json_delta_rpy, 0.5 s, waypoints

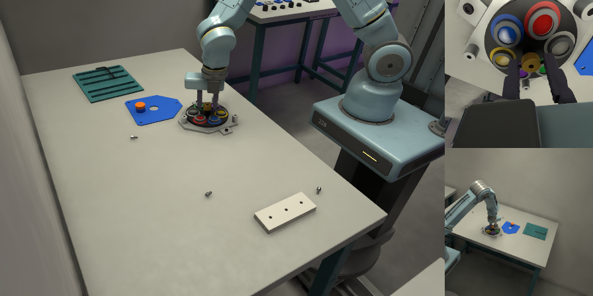R 498 -190 51, 0 -1 -100, 84 -54 0, 31. Base. Camera 924 502 543, -44 -65 -62, -85 52 6

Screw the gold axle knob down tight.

{"arm": {"position": {"x": 1.6, "y": -6.0, "z": -1.7}, "rotation": {"roll": 0.0, "pitch": 0.0, "yaw": 17.5}, "grip": 0.16}, "base": {"forward": 0.0, "left": 0.1, "turn_left": 0.0}}
